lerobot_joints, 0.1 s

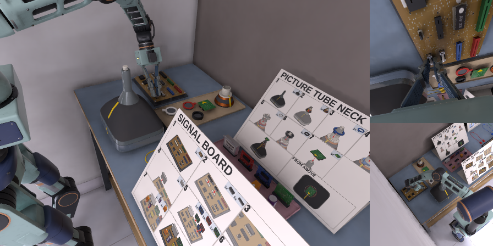R joints -11 74 35 68 -60 72 -29, 562 187 45, 0 -42 -91, 100 0 0, 12. Torso joints 424. Base. Camera 181 -629 624, 43 64 -64, 86 -51 6
{"j1.pos": -10.9, "j2.pos": 74.0, "j3.pos": 34.9, "j4.pos": 68.1, "j5.pos": -59.8, "j6.pos": 72.1, "j7.pos": -28.7, "grip.pos": 9, "t1.pos": 423.8, "forward.pos": 0.0, "left.pos": 0.0, "turn_left.pos": 0.0}

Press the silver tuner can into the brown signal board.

{"j1.pos": -10.8, "j2.pos": 73.7, "j3.pos": 34.9, "j4.pos": 68.4, "j5.pos": -59.7, "j6.pos": 72.2, "j7.pos": -28.8, "grip.pos": 15, "t1.pos": 423.9, "forward.pos": 0.0, "left.pos": 0.0, "turn_left.pos": 0.0}
